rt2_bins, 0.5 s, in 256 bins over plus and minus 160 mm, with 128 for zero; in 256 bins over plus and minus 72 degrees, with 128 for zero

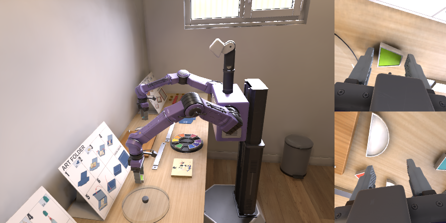R 616 -199 91, 0 0 -100, 54 -84 0, 60. L 546 388 25, 0 0 -100, -3 -100 0, 60. Base. Camera 281 1330 816, 10 -91 -41, -100 -8 -6

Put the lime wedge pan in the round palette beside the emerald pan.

0 128 128 128 128 128 128 94 128 129 127 128 128 128 202 128 128 128
